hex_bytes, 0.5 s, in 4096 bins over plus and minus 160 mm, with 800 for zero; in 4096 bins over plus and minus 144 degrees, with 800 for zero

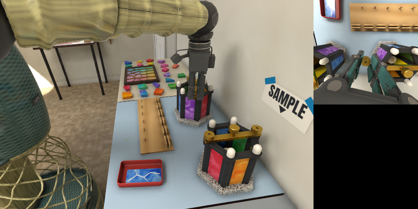R 118 295 535, -1 100 -1, 16 1 99, 22. Camera 480, -3 53 85, 100 5 0

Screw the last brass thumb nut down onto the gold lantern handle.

743A026F88027FF5E5E3D
